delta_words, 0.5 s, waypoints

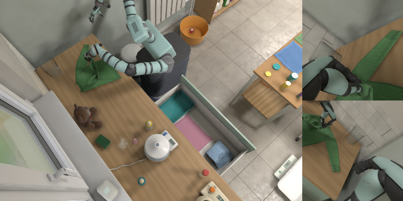R -444 1409 1270, 0 100 0, -82 0 -57, 81, tips 13 -10 103, 18 89 104, 3 90 105. L -499 1518 965, 0 100 0, 99 0 -17, 0, tips 12 -33 105, 18 -43 106, 3 -41 105. Base. Camera 1883, -1 93 38, 100 1 0

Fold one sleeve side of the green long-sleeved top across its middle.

R right 0 tipaway 0 L left 17 down 43 away 13 ccw 3 open 1t506459474i497527484m502511493 B500500500
